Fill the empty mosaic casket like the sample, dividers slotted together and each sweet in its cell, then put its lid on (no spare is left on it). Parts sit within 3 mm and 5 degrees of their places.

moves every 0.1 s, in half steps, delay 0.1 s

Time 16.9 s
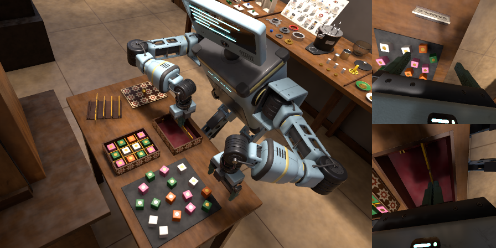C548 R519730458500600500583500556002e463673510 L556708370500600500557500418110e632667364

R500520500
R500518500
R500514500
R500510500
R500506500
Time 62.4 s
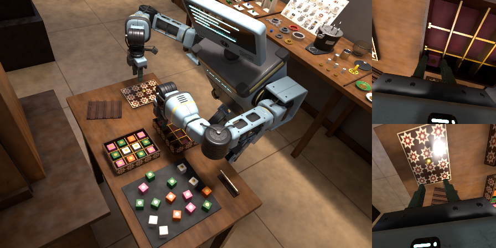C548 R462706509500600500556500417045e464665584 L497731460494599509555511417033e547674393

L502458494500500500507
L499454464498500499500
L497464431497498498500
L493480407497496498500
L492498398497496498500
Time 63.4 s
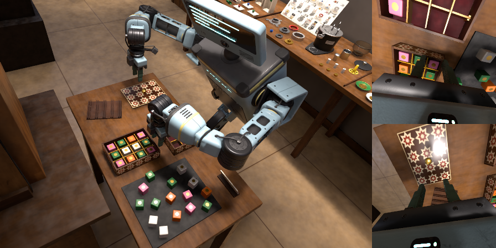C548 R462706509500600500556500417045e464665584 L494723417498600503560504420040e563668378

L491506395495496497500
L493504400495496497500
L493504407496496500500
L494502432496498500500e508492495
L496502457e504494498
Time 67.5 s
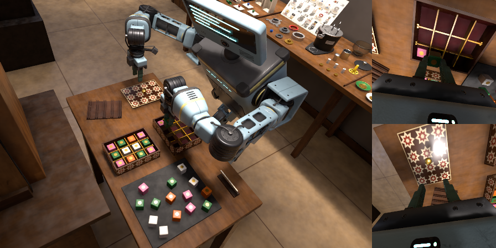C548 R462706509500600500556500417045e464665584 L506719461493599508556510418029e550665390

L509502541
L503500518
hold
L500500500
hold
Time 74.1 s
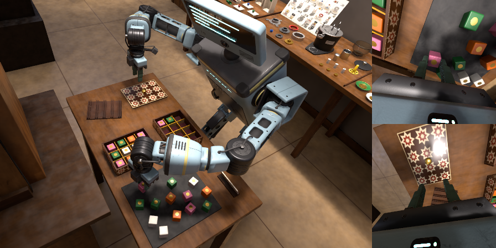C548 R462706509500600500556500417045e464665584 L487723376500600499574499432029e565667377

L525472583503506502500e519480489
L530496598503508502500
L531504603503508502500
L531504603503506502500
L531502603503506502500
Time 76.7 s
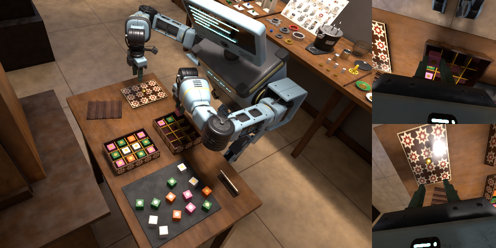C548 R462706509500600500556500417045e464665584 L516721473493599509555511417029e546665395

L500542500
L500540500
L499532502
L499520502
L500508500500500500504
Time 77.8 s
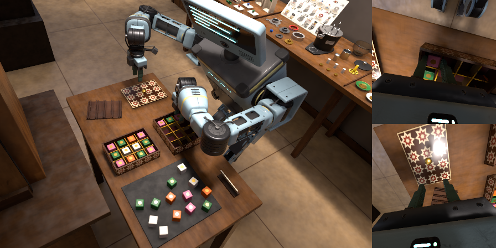C548 R462706509500600500556500417045e464665584 L516732473493599509555511417033e546671395

L503458492500498500507
L505454466500486500500e523468475
L509462434499474497500e543474451
L511478412499464497500e558484440
L513496402500458496500e568498434
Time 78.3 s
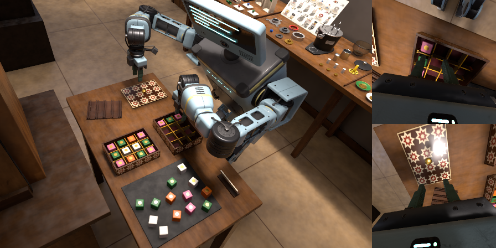C548 R462706509500600500556500417045e464665584 L518722457492599507572510431040e554665386

L514502397500456496500e576500437
L514504397498456496500
L514504397498456496500
L514506397499456494500
L512502396499456497500
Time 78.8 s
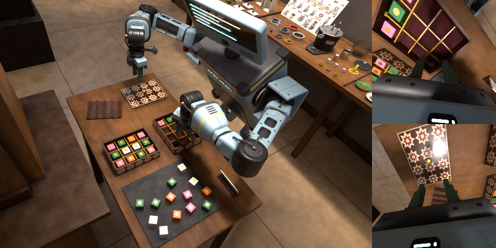C548 R462706509500600500556500417045e464664585 L522723432494600504593507463040e575666371

L512502396499456497500
L514502397498456496500e568494475
L514502397498456496500
L514500397498456496500
L512500396498456496500
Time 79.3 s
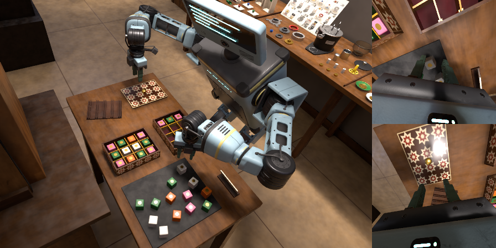C548 R462706509500600500556500417045e464665584 L525723403496600501600504505040e595666364

L514504397499458497500
L513504399499458497500
L512502403498458496500
L511502412498462496500e525496497
L509502434499472497500
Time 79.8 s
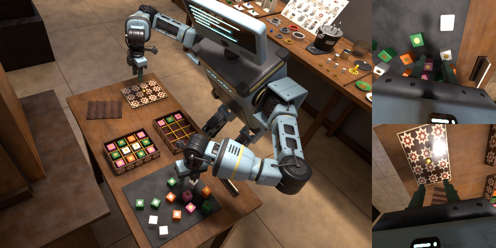C548 R462706509500600500556500417045e464665584 L529724376500600499590501543040e605668362

L505500458498484499500
L502500482498492499500
hold
hold
hold
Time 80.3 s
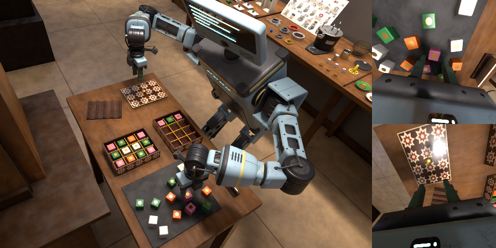C548 R462706509500600500556500417045e464665584 L530724371501600499587500550040e606668362

hold
L499510502502500501500
L499522502502498501500
L500530500
L499532502502498501497
L499522502
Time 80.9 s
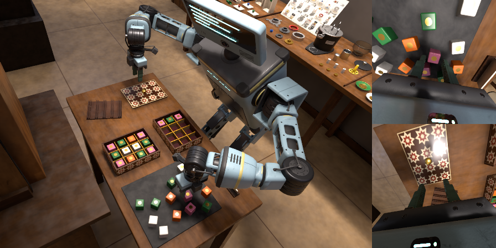C548 R462706509500600500556500417045e464665584 L530729371500600500586500551040e606670362

L500510500500500500497
hold
L500502500500500500497
hold
L500500500500500500497
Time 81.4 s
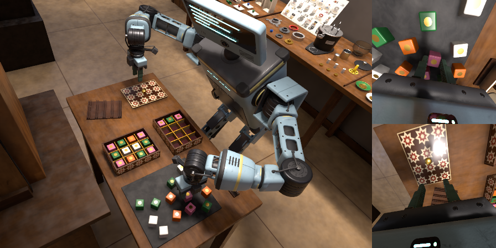C548 R462706509500600500556500417045e464665584 L530732371500600500586500551031e606671362

hold
L500500500500500500497
L500496500
L500476500
L499454502500502500497
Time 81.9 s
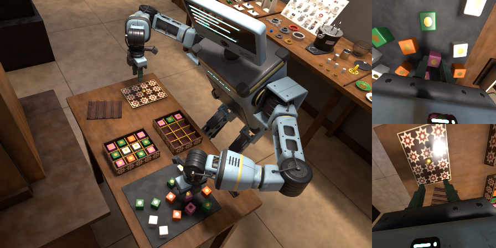C548 R462706509500600500556500417045e464665584 L530730371500600500586500551029e606670362

L498440515498512499500e492472502
L492440535498524499500e489468502
L485462564499544497500
L480488587500562496500
L478502597499568494500
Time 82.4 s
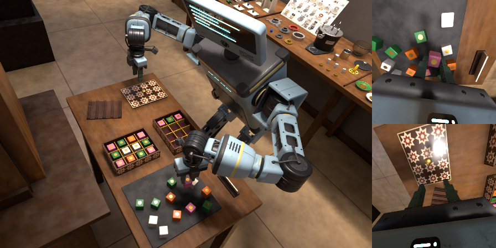C548 R462706509500600500556500417045e464665584 L527718384502600499598499521029e600665363

L476502601499570494500
L476502601499570494500e429492519
L477502599500570496500e427486525
L475502598500570496500
L475502598500570496500
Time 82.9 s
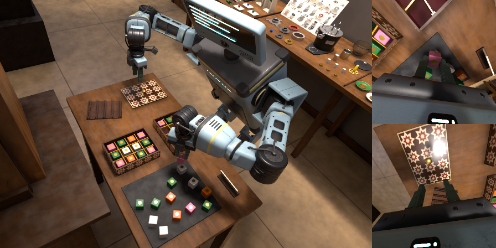C548 R462706509500600500556500417045e464665584 L519719414505600495586493450029e580663369

L476502596499568494500
L479500589499562497500
L483502567499548497500
L489502543501530498500
L494500520501514498500
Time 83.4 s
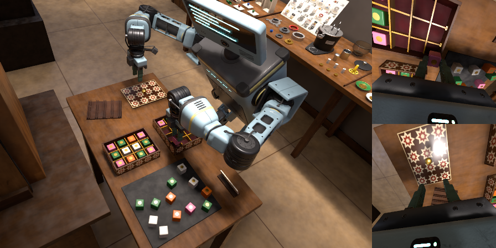C548 R462706509500600500556500417045e464665584 L515719432505600492557491418029e563663379

hold
hold
hold
hold
L503514499
L504530498e501508498
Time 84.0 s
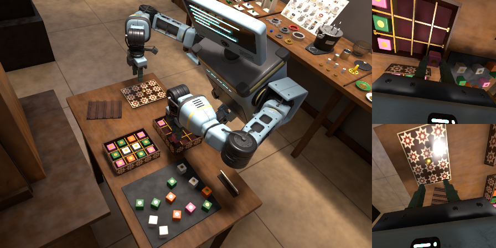C548 R462706509500600500556500417045e464665584 L515721433506600492555491417029e563664379

L502540497
L501542498
L500540500499500502500
L500532500
L500518500
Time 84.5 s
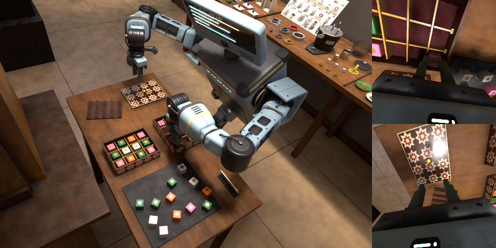C548 R462706509500600500556500417045e464665584 L515731433505600492555490417029e563669378

L500508500500500500504
hold
hold
hold
L500482500
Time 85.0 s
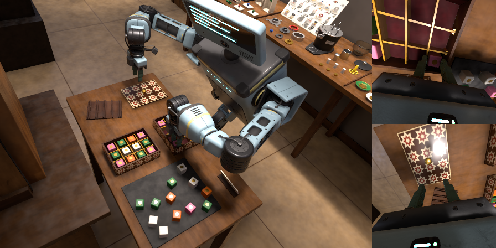C548 R462706509500600500556500417045e464665584 L515731433505600492555490417033e563669378

L499464497500498500507
L499456476502496501500
L499458450502492501500
L498476425503490502500
L497494412505488503500e558500466
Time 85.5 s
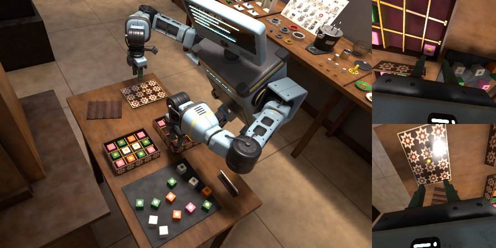C548 R462706509500600500556500417045e464665584 L515722420504600494561493421040e570666374

L498504406504486505500e557500470
L498504406502486504500
L498504406502488504500
L497506408502488504500
L498504413502488504500
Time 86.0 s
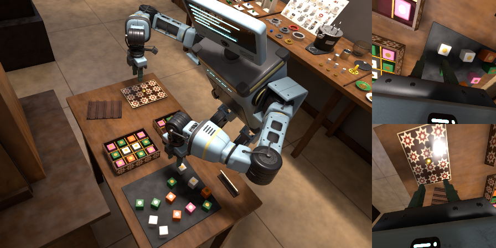C548 R462706509500600500556500417045e464665584 L514724394501600498570498429040e584667367

L499504423503488502500
L498502444503492502500
L498502466501496503500
L500500486499498502500
L500500496
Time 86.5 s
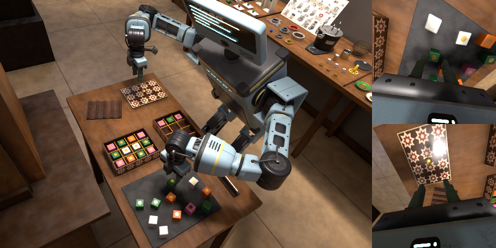C548 R462706509500600500556500417045e464665584 L514724383500600500574500433040e589669365

hold
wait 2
L499512502501502498500
L497524501501504498500
L497532501e497504501
L500530500500502500497e497506501
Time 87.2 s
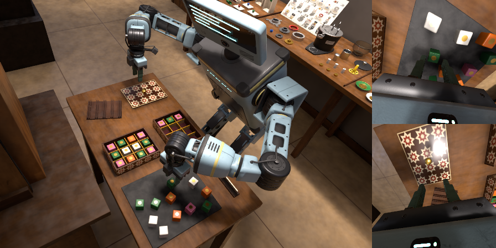C548 R462706509500600500556500417045e464665584 L514728383500600500573500431040e589670365

L500518500
L500510500500500500497
hold
L500502500500500500497
hold
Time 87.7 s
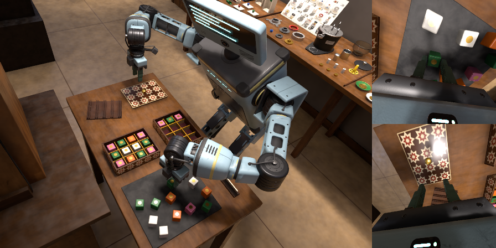C548 R462706509500600500556500417045e464665584 L514731383501600500572500431031e589671365

L500500500500500500497
hold
L500500500500500500497
L500496500
L500478500
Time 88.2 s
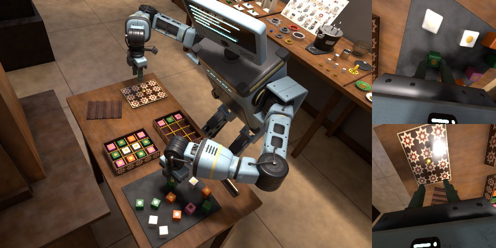C548 R462706509500600500556500417045e464665584 L514731383501600500572500431029e589671365

L501454506500500500497
L505440525498502499500
L510440547498506499500
L515462576497508498500
L518488597498510496500e475480510
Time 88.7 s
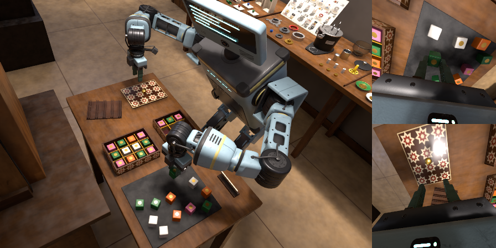C548 R462706509500600500556500417045e464665584 L516718397501600498569498428029e587666366

L520502606496512495500
L522502607496512495500
L522504607498512496500
L520502606498512496500
L521502601498512496500
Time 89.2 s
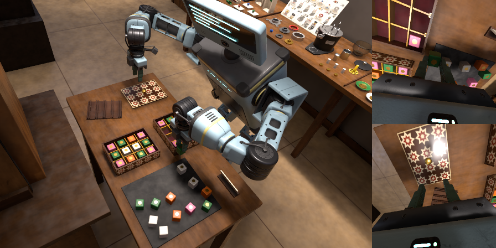C548 R462706509500600500556500417045e464665584 L521719423504600495561493421029e574663372

L519502593497512498500
L512502570497508498500e451488533
L508500543499504497500
L504500519501502498500
hold
